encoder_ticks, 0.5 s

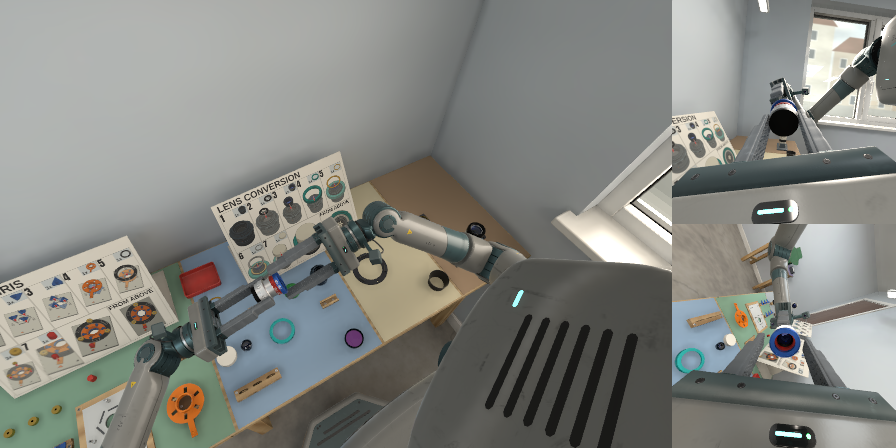R joints 27 32 -41 124 -91 52 -101, 453 50 320, 0 97 -26, 45 23 86, 72. L joints 12 44 -34 106 -30 56 94, 453 95 309, 0 -97 26, -97 6 25, 50. Torso joints 923. Base. Camera 123 120 1004, 49 -30 -82, -49 -87 3
2359,2414,1586,3454,1007,2643,901,72,2184,2545,1661,3258,1711,2681,3123,50,923,0,0,2048

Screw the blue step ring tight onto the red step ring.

2359,2414,1586,3456,1002,2644,981,45,2174,2534,1681,3259,1694,2690,3063,39,923,0,0,2048
